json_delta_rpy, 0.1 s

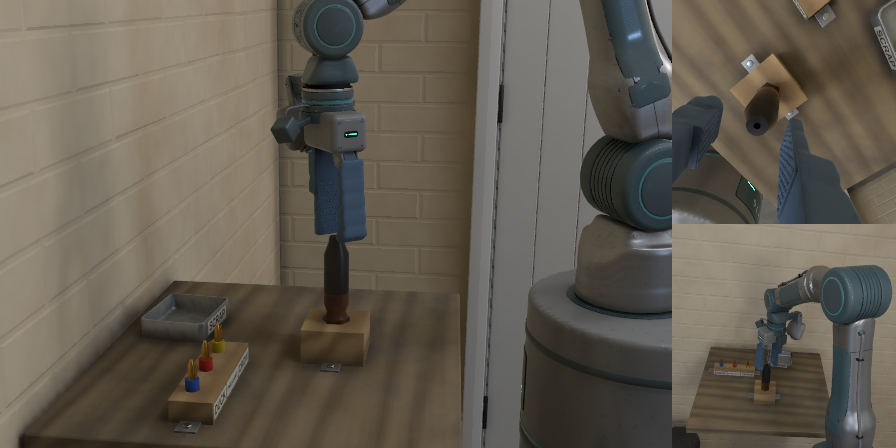R 367 293 165, -1 -1 -100, 81 -59 0, 50. Camera -118 1258 449, 43 -87 -25, -90 -44 0

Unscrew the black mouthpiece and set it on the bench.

{"arm": {"position": {"x": -1.4, "y": 0.7, "z": -11.4}}}
